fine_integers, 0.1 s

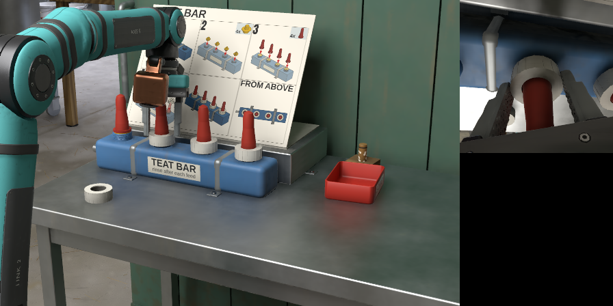R 701 141 101, -21 -11 -97, 47 -88 0, 55. Camera -518 -839 583, 79 52 -32, 55 -84 -1
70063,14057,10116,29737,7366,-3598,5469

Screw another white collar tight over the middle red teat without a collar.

70008,14007,10115,29822,7073,-3630,4412
